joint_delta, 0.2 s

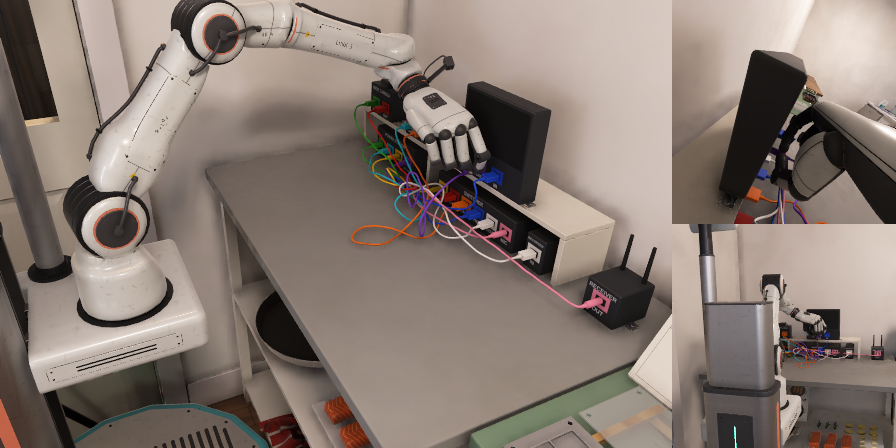R joints -10 32 78 -82 93 95, 742 -89 992, 22 -25 -94, -7 -97 24, 0, tips 28 53 155, 31 78 157, 9 64 88, -14 62 79, -32 59 72. Torso joints 436. Base. Camera 55 -946 1504, 36 78 -51, 91 -42 -1

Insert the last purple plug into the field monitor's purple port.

R500503494500502497500t503514493i499487492m500500500r500500500l501500500 B500500500
